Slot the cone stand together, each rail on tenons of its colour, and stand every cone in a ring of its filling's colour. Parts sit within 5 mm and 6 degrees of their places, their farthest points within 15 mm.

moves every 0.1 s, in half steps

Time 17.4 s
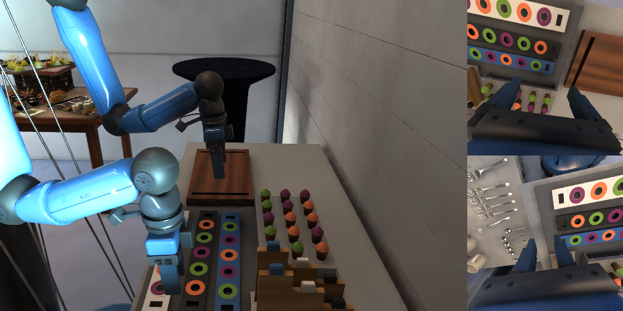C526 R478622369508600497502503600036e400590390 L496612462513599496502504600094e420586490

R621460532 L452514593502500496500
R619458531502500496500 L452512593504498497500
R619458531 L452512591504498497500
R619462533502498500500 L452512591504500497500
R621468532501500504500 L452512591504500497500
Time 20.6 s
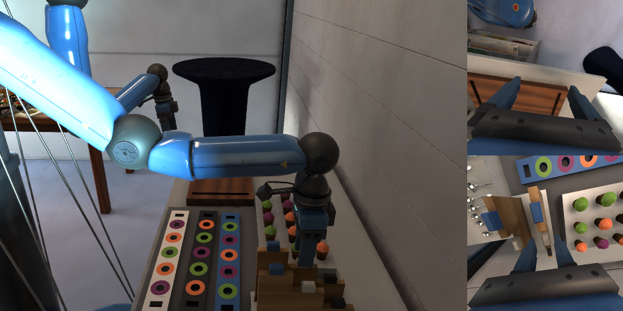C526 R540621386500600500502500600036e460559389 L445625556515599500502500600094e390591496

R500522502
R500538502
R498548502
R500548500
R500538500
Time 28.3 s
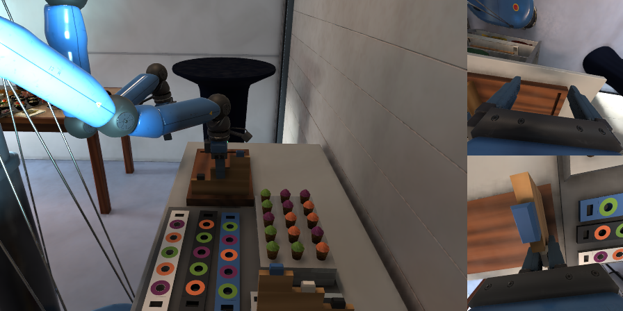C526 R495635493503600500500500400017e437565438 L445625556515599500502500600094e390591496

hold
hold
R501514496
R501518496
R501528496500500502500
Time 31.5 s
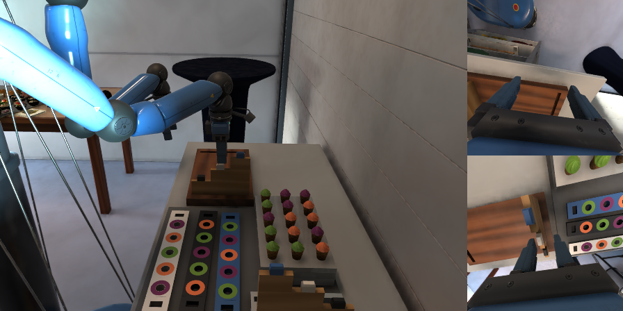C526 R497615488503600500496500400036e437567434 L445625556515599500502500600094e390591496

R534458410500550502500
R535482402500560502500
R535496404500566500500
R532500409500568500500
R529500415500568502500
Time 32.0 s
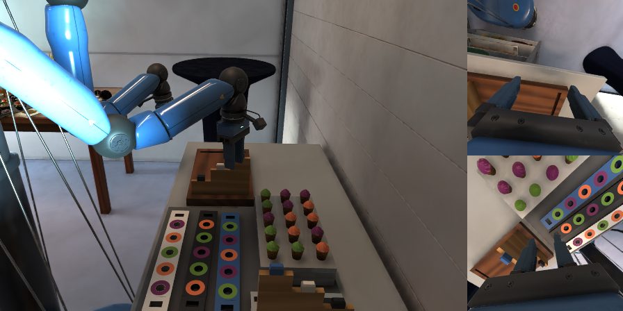C526 R506610463502600499443500418036e439571423 L445625556515599500502500600094e390591496

R528500421500566502500
R528500425498566500500
R528500425498568500500
R528500425500568500500
R526500427500566500500
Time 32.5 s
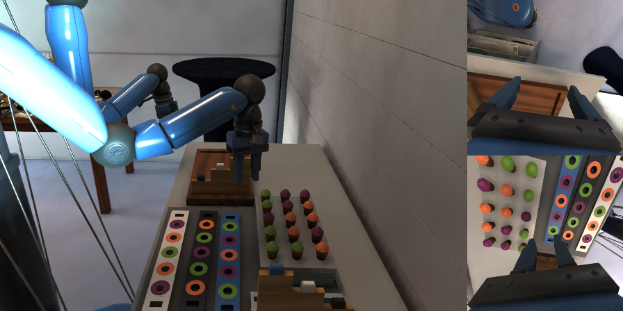C526 R513610443500600498407500463036e442572414 L445625556515599500502500600094e390591496

R525500429500566500500
R525498431500568500500
R525498431500568500500
R525500429500566500500
R526500427500566500500
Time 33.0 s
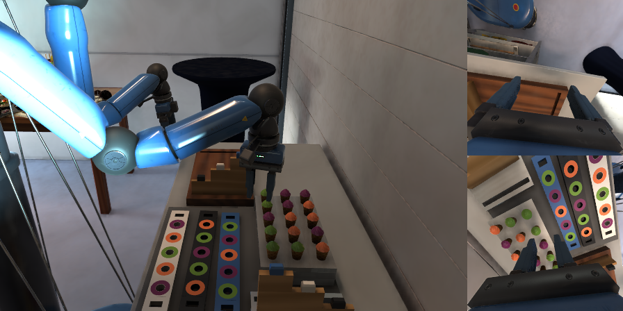C526 R521610422499600499405499533036e446571405 L445625556515599500502500600094e390591496

R528500427500568498500
R528500425500568498500
R528498423500566500500
R528498421500566500500
R531502417500566498500
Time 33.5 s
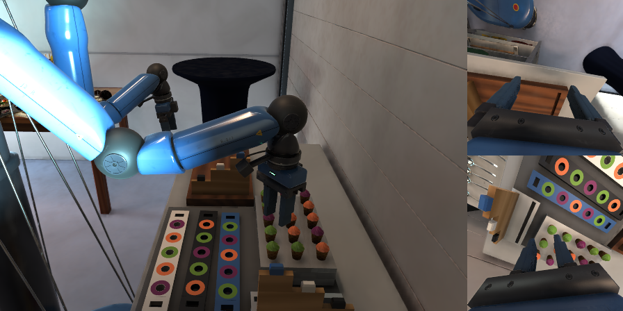C526 R529610400499600500444499583036e451568396 L445625556515599500502500600094e390591496

R534504412500566498500
R535510404500566500500
R535518402498560500500
R531532415498542500500
R525540435500524498500
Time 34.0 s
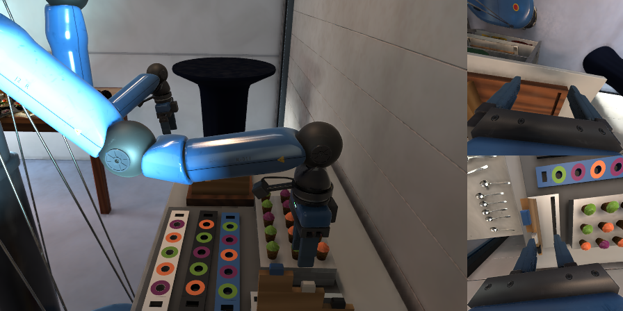C526 R537613377499600500494500600036e459560385 L445625556515599500502500600094e390591496

R513536463500510498500
R504526488
R500514500
hold
hold
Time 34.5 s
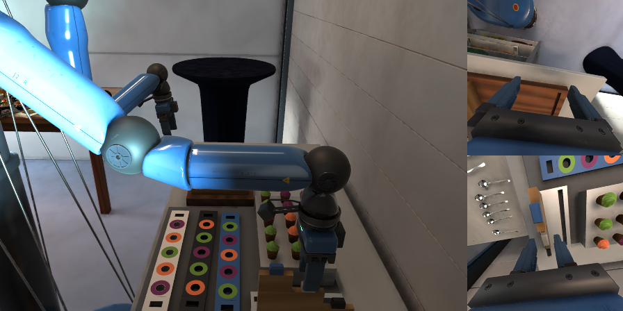C526 R540621370500600501502499600036e461558382 L445625556515599500502500600094e390591496

hold
R502504500
R502510500
R500522500
R500538500
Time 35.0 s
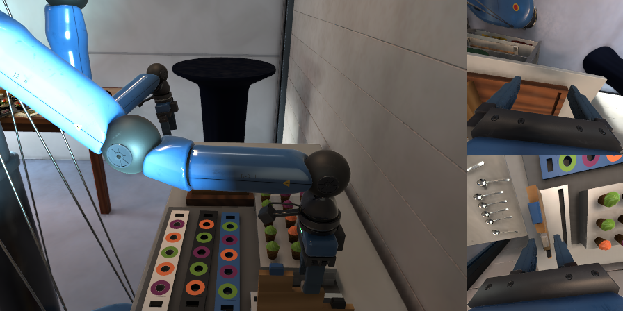C526 R540622370500600500501500600036e461557382 L445625556515599500502500600094e390591496

R500548500
R500550500
R500540500
R500526500
R500512500
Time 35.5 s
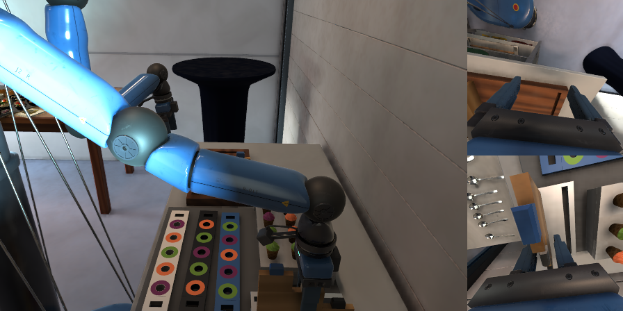C526 R540635370500600500501500600036e464553382 L445625556515599500502500600094e390591496

R500506500
hold
hold
R498498500500500500464
hold
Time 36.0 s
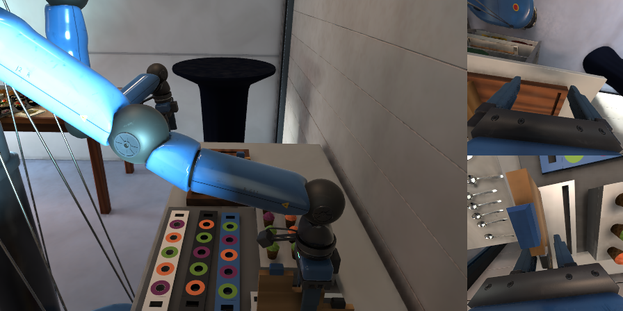C526 R540636370500600500501500600036e465553382 L445625556515599500502500600094e390591496

R500500500
hold
hold
hold
hold
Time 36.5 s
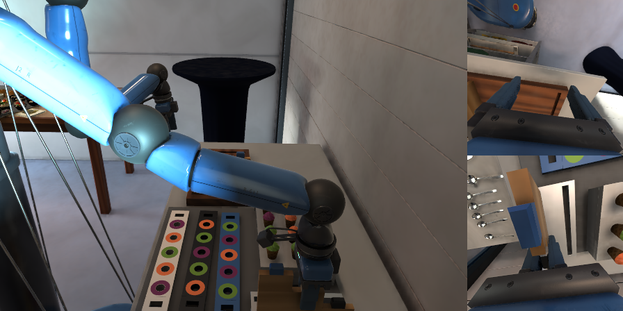C526 R540636370500600500501500600017e465552382 L445625556515599500502500600094e390591496

R498494500
R498484500
R494470499
R484460500
R458468501
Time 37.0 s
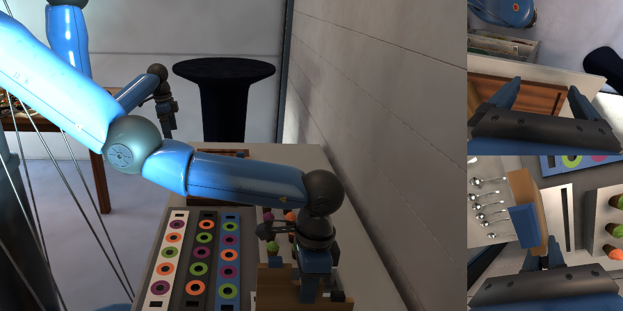C526 R539631370500600500501500600017e460558382 L446625556514599500502500600094e390591496

R433480502
R411492503
R391496502
R377500500
R371502502
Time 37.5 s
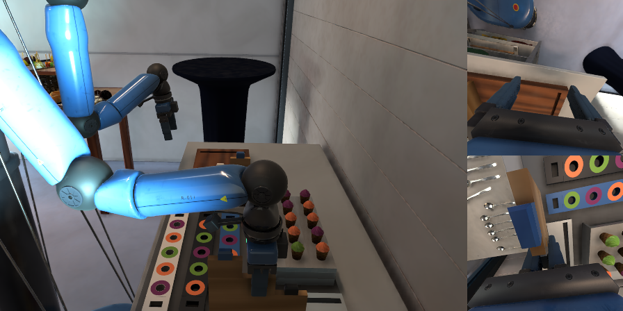C526 R513627371501600500501500600017e435580385 L445625556514599500502500600094e390591496

R377504502
R393504502
R419502502
R453502502
R480502499
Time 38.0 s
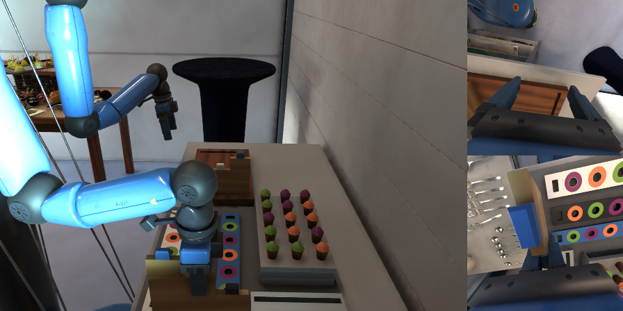C526 R488628371500600500501500600017e412588388 L445625556515599500502500600094e390591496

hold
hold
hold
hold
B500502500
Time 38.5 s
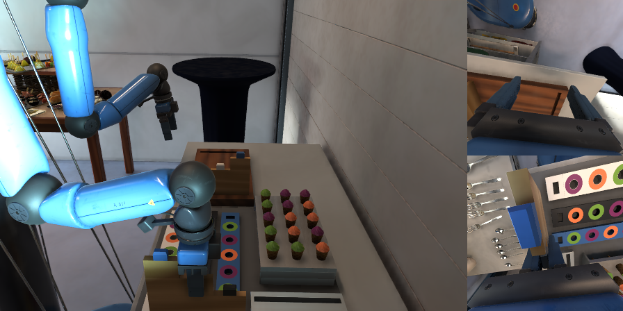C526 R487628371500600500501500600017e411589388 L446625556514599500502500600094e390591496

B500508500
R500498502 B500515500
B500524500
B500532500
B500538499
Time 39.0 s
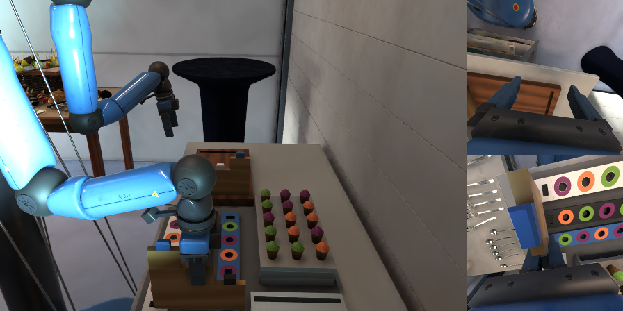C526 R487629380500600501501499600017e412589398 L446624565515599501502499600094e390591506

B500543499
B500548500
B500552500
B500554499
B500555499
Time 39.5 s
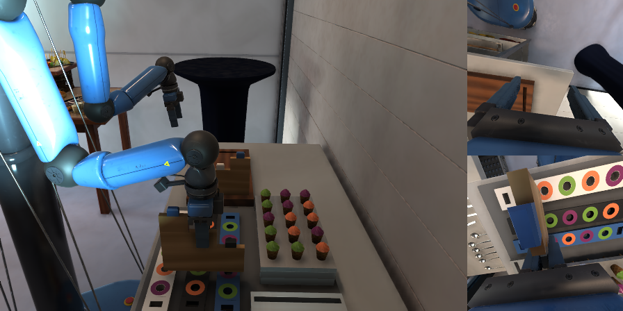C526 R488628408500600501502499600017e412589425 L446625593515599500502499600094e391591533

B500555499
B500554500
B500551500
B500547499
B500541499
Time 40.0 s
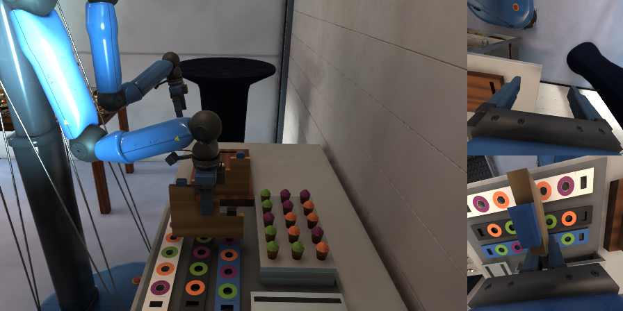C526 R488628435500600500502500600017e412589454 L447625620515599500503500600094e392591562

B500535500
B500528500
B500521500
B500513500
B500505500
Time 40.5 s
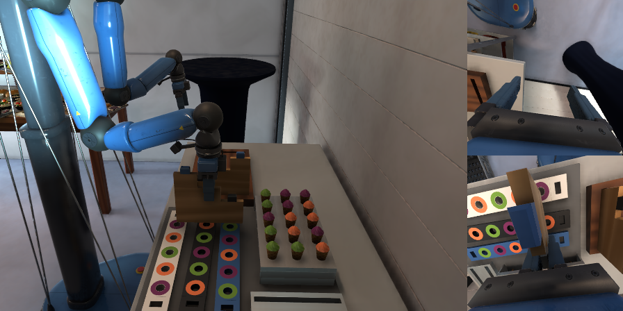C526 R488628451500600500502500600017e413589469 L448625636515599500503500600094e392591577

hold
hold
R500494498
R504482502500500498500
R513456512499500494500
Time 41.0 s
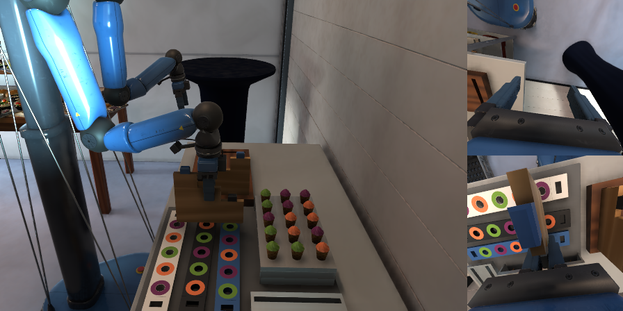C526 R489627450500600501502499600017e413588468 L448624636515599500503499600094e392591577

R526434517496498487500
R554426531495490477500
R579428546495482473500
R591444562496468481500
R596458573495456493500
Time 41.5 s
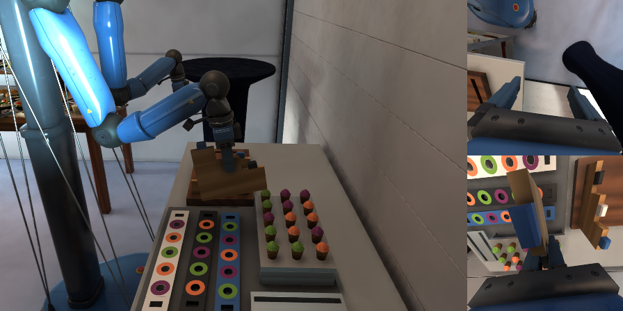C526 R502610460517598498492504600017e423586470 L448625636515599500503500600094e392591577

R593474578494446501500
R586482582494440503500
R572490582493438505500
R559496578493436507500
R547502575493434509500
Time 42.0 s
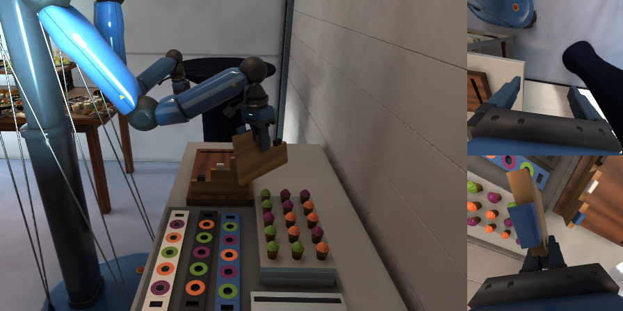C526 R526605482515599501441508581017e444575477 L448625636514599500503500600094e392591577

R537504571495434511500
R531506571495436511500
R526508568495436511500
R516510567495436509500
R509510568497436508500
